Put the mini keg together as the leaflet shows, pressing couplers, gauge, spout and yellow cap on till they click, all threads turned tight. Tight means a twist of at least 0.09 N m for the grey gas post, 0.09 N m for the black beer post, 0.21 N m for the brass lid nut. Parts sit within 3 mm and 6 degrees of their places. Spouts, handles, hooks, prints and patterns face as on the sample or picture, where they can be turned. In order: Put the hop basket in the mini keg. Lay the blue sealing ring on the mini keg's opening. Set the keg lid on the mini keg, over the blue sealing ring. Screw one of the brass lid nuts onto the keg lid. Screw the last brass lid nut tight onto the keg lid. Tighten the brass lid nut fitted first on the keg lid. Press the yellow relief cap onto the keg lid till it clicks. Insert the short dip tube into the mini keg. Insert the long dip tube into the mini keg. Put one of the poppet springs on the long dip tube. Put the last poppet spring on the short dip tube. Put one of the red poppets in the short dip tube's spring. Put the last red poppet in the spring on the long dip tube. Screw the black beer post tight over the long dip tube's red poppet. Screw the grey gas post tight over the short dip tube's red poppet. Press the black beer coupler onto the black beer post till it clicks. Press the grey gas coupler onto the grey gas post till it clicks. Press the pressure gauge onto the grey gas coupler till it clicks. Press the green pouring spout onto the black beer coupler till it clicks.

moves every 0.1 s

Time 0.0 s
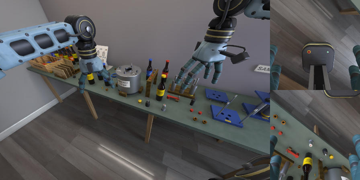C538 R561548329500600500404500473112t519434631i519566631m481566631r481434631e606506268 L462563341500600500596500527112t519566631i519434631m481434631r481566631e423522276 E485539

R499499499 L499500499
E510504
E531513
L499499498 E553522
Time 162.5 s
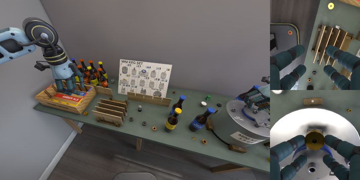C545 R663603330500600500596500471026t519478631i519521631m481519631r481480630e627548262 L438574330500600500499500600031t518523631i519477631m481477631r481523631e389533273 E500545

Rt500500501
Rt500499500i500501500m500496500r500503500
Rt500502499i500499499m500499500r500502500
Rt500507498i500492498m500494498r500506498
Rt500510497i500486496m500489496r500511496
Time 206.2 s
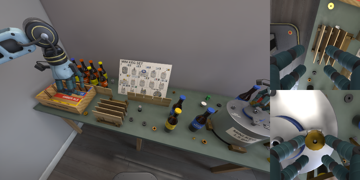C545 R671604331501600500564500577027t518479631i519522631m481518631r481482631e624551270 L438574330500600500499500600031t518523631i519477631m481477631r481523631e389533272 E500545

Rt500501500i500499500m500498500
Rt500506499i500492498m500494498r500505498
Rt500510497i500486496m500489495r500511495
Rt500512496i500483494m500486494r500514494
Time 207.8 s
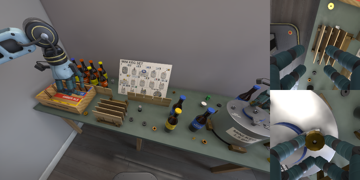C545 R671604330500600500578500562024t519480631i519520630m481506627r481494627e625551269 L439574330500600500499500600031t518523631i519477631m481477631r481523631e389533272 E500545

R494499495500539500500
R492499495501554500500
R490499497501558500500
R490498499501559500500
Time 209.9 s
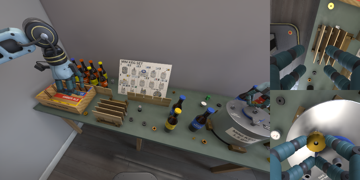C545 R664604333500600499526499403022t518482630i519520631m481505627r481495627e626551266 L438574330500600500499500600031t518523631i519477631m481477631r481523631e389533272 E500545

Ri498471486
Ri498471486
Ri498471486
R498498499501503500500t501519491i498467483m500482489r500518489
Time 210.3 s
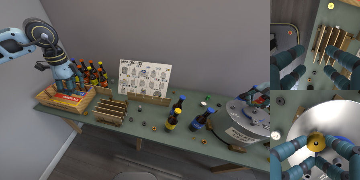C545 R664604333500600499525499403022t518482630i519520631m481505627r481495627e626551266 L438574330500600500499500600031t518523631i519477631m481477631r481523631e389533272 E500545

R498498501501511500500t501521491i498465482m500480488r500520488
R498498502500521500500i498465481m500480487r500520487
R498498504500528499500i498465481
R497499504500530500500i498466481
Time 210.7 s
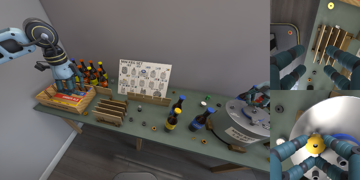C545 R664604334500600500502500400018t519484630i519518630m481505627r481495627e625551267 L438574330500600500499500600031t518523631i519477631m481477631r481523631e388533272 E500545

R496498503500522500500i498467482
R496498501500512500500i498468482
Ri498469483
Rt500520491i498469483
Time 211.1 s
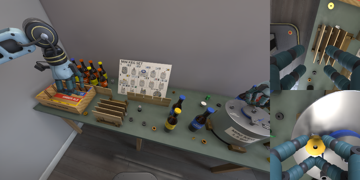C545 R664604334500600500487500401017t519484630i519517630m481505627r481495627e624551268 L438574330500600500499500600031t518523631i519477631m481477631r481523631e388533272 E500545

Ri498469483
Ri498469483
Rt500516494i498475488m500485492r500515492
Rt500512496i498479491m500490495r500510495
Rt500506498i499489496m500495497r500505497
Rt500501500i500499500m500499500r500501500
Rt500498500i500502500m500502500r500498500
Ri500502500
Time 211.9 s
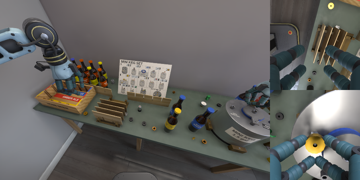C545 R664604334500600500487500401024t519481631i519520631m481507627r481492627e625551268 L438574330500600500499500600031t518523631i519477631m481477631r481523631e389533272 E500545

hold
R497499499
Rt500495500i500503500m500510502r500490502
Rt500494500i500504500m500513503r500487503
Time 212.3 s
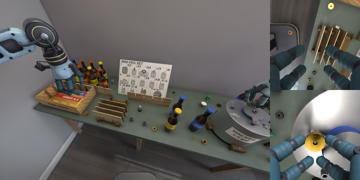C545 R663604334500600500487500401029t519478630i519523631m481512628r481488628e625551268 L438574330500600500499500600031t518523631i519477631m481477631r481523631e389533272 E500545

Rt500494500i500505500m500513503r500487503
Rt500499500i500501500m500509502r500491502
Rt500498500i500503500m500509501r500491501
Ri500502500m500507501
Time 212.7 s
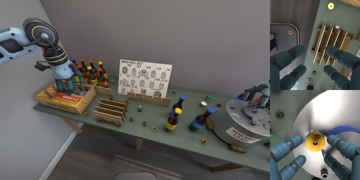C545 R663604334500600500487500401037t519474631i519527631m481524631r481476631e625551268 L439574330500600500499500600031t518523631i519477631m481477631r481523631e389533272 E500545

hold
hold
Rt500496500i500504500m500505500r500495500
hold
hold
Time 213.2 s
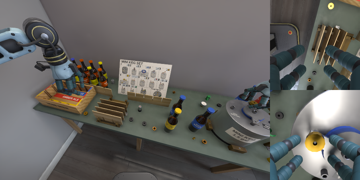C545 R664604334500600500487500401042t519471631i519529631m481529631r481471631e625551268 L438574330500600500499500600031t518523631i519477631m481477631r481523631e389533272 E500545

hold
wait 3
R497499499
R496499499t500504500i500495500m500495500r500504500
R496499499500498500500
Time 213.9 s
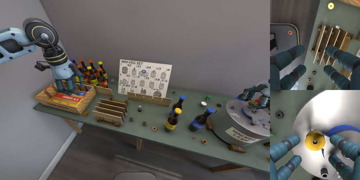C545 R663604335500600500487500401042t519471631i519529631m481529631r481470631e625551268 L438574330500600500499500600031t518523631i519477631m481477631r481523631e389533272 E500545

R498499498500495500500t500504500m500495500r500504500
R499499497500489500500i500496499m500496499r500503500
R499499496500484500500t500509498i500485496m500485496r500515497
R499499496500485500500t500504500i500493499m500493499r500506499
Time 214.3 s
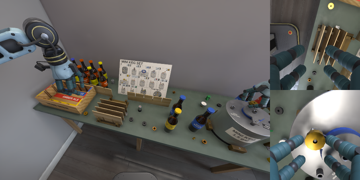C545 R663604334500600499500499400028t519478630i519521630m481520629r481479630e626551267 L438574330500600500499500600031t518523631i519477631m481477631r481523631e389533272 E500545

R499499497500488500500t500511497i500483495m500482495r500517495
R499498498500492500500t500496502i500505502m500507502r500494502
R499499498500494500500i500507502
R499499499501496500500t499495502i500508502
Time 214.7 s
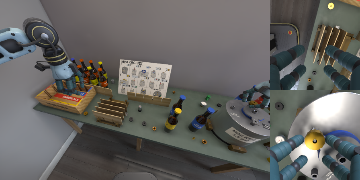C545 R663604333500600499510499401034t519475631i519525631m481522630r481478631e626551266 L438574330500600500499500600031t518523631i519477631m481477631r481523631e389533272 E500545

Rt499498500i500504500
Ri500500499
Rt500501499
Ri500499500
hold
R499499498
hold
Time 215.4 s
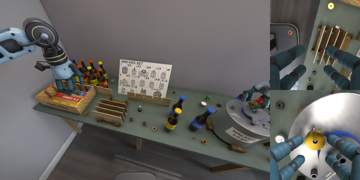C545 R663604333500600500512500401035t518475631i519526631m481525631r481475631e626551266 L438574330500600500499500600031t518523631i519477631m481477631r481523631e389533272 E500545

R499498497t500509500i500491500m500491500r500510500
Rt500501500i500497499m500497499r500504499
Rt500505499i500491498m500491498r500509498
R499499498t500507497i500488496m500489496r500512495
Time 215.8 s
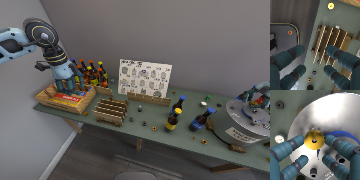C545 R663604333500600500512500401027t518478631i519521630m481518630r481482630e626551265 L438574330500600500499500600031t518523631i519477631m481477631r481523631e389533272 E500545

R499499499500501500500t500507498i500490497m500491497r500509497
R499499499500504500500t500508498i500490497m500493498r500507498
R499499500500508500500t500509498i500488497m500495499r500505499
R499499501500515499500t500510498i500487496m500495499r500504499
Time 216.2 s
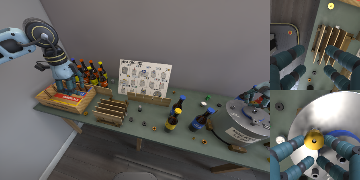C545 R663604333500600500506500400025t518479631i519520630m481509627r481492627e626551266 L438574330500600500499500600031t518523631i519477631m481477631r481523631e389533272 E500545

R499499501500517499500t500511497i500486495m500495498r500504498
Ri500485495
R499499500500506500500m500498499r500503499
hold
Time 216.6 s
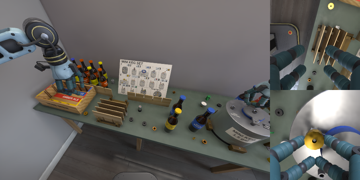C545 R663604334500600500493500400025t518479631i519520630m481507626r481493627e626551266 L439574330500600500499500600031t518523631i519477631m481477631r481523631e389533272 E500545

hold
hold
R500499501500520500500
R501499504500539500500
R503499506500553500500
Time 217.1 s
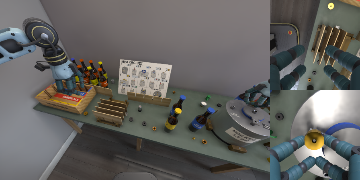C545 R663604335500600500474500403023t518479631i519519630m481507627r481493627e625551268 L438574330500600500499500600031t518523631i519477631m481477631r481523631e389533272 E500545

R504499507500558500500
R504499506500559500500
R505499505500560499500
R505499505500559499500
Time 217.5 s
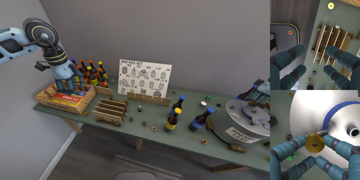C545 R665604337500600500419500441021t518481630i519519630m481507627r481494627e622551274 L438574330500600500499500600031t518523631i519477631m481477631r481523631e389533273 E500545

R505499505500556499500
R502499505500540500500
Rt501504499i499488495
Ri499488495
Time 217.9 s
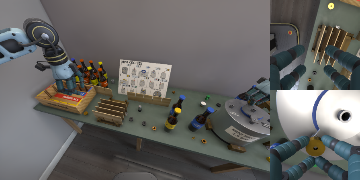C545 R667604338500600499401500489017t518484629i519517630m481507627r481494627e619551280 L438574330500600500499500600031t518523631i519477631m481477631r481523631e390533273 E500545

Ri499487495
R498499503501500499500i499487495
Ri499487495
hold
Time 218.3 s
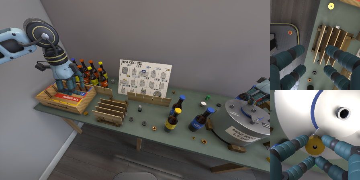C545 R667604338500600499400500491018t519483630i519517630m481507627r481494627e619551279 L439574330500600500499500600031t518523631i519477631m481477631r481523631e389533273 E500545

hold
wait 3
Rt500503499i500493498m500499500r500501500
Rt500499500i500499500m500499500r500499500
Rt500498500i500502500m500502500r500498500
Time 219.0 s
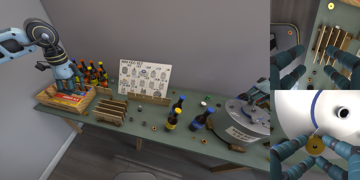C545 R667604338501600499400501491019t520483630i519518630m481507627r481493627e619551279 L439574330500600500499500600031t518523631i519477631m481477631r481523631e389533273 E500545

hold
hold
hold
Rt500498499i500501499m500504500r500496500
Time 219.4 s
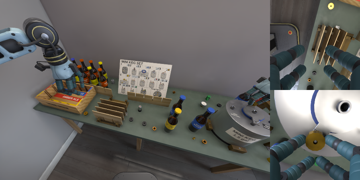C545 R667604338501600500400500491026t520480630i519522631m481509627r481491627e619551278 L438574330500600500499500600031t518523631i519477631m481477631r481523631e389533273 E500545

Rt499497499i500502499
hold
Rt500499500
R499499498t500496501i500504501m500511503r500489503
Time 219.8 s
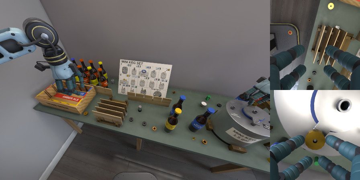C545 R667604338501600500400500490031t519477629i519524630m481513627r481488627e619551278 L438574330500600500499500600031t518523631i519477631m481477631r481523631e389533272 E500545

Rm500513503r500487503
Rm500512503r500488503
Rt500498501r500492502
Rt500495500i500505500m500508501r500492501
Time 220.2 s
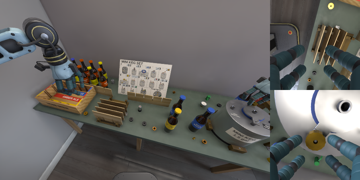C545 R667604338500600500400500490038t519473631i519527631m481526630r481474631e619551278 L438574330500600500499500600031t518523631i519477631m481477631r481523631e389533272 E500545

Rt500495501r500493501
hold
hold
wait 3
R498499499t500506500i500496501m500496501r500505500
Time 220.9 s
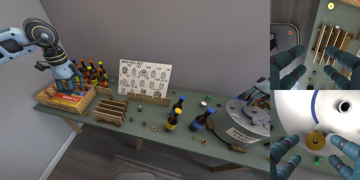C545 R667604338501600500400500490047t519468631i519531631m481531631r481469631e619551278 L438574330500600500499500600031t518523631i519477631m481477631r481523631e389533272 E500545

R497499499500498500500
R497499499500495500500i500495500m500495500r500505499
R497499498500489500500t500504499i500495499m500495499r500505499
R496499497500481500500t500501500i500498500m500498500r500502500
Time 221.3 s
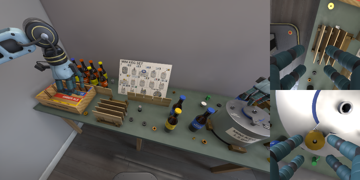C545 R666604338500600500401500485036t519474631i519526631m481526631r481474631e620551277 L438574330500600500499500600031t518523631i519477631m481477631r481523631e389533272 E500545

R493499496500464500500
R491499495500448500500
R491499493500438501500
R491499491500434501500e509497484 Le501499501
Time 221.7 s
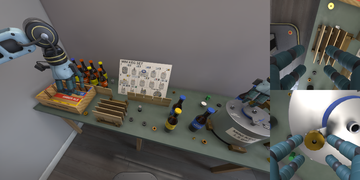C545 R664604337500600500428500430035t519474631i519526631m481525631r481475631e623552273 L438574330500600500499500600031t518523631i519477631m481477631r481523631e389533272 E500545

R493498490500432501500
R494499489500432500500
R497499488500432500500
R499499488500432500500
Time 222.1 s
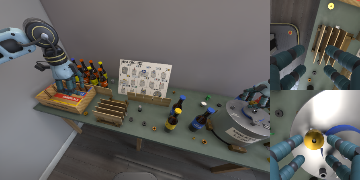C545 R663604334501600500501500400035t519474631i519526631m481525631r481475631e626551267 L438574330500600500499500600031t518523631i519477631m481477631r481523631e389532272 E500545

R501499488500432501500
R503499489500432501500
R505499490500432501500m500501500
R507499491500432500500
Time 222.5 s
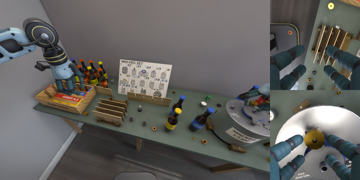C545 R664604330500600500573500431035t519474631i519526631m481525631r481475631e627551263 L438574330500600500499500600031t518523631i519477631m481477631r481523631e389532272 E500545

R508499493500432500500
R509499495500432500500
R509499498500431500500
R509499500500431500500
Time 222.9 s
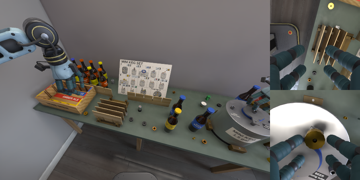C545 R667604329500600500600500505035t519474631i519526631m481526631r481475631e627552264 L438574330500600500499500600031t518523631i519477631m481477631r481523631e389532272 E500545

R509499502500431500500
R508499503500435500500
R506499502500452500500
R503499501500472500500
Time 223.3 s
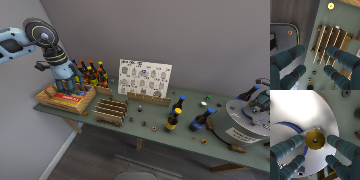C545 R670604330500600500577500563035t519474631i519526631m481526631r481475631e625552268 L438574330500600500499500600031t518523631i519477631m481477631r481523631e389532272 E500545

hold
hold
hold
hold
R499498500
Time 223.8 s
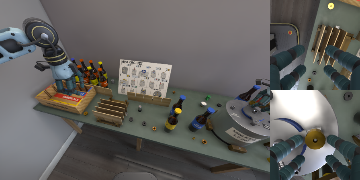C545 R670604330500600500570500571035t519474631i519526631m481526631r481475631e625552269 L438574330500600500499500600031t518523631i519477631m481477631r481523631e389532272 E500545

Rt500507500i500493500m500494500r500506500
R499499500t500503499i500497499m500498499r500502499
Rt500506498i500491498m500492498r500508498
Rt500501500i500495500m500495500r500505500
